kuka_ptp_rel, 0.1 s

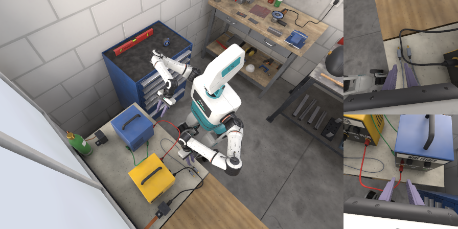R joints 115 41 -84 125 -84 89 -111, 410 -109 168, 39 11 -91, 27 -96 0, 39. L joints 117 44 -115 119 -80 98 -10, 369 272 41, -6 37 -92, 98 18 0, 25. Torso joints 244. Base. Camera 695 472 1314, -27 -41 -87, -87 49 4

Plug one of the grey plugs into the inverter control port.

L: PTP_REL {A1 -0.92, A2 -0.08, A3 -0.35, A4 -0.05, A5 -0.79, A6 -0.69, A7 0.22}
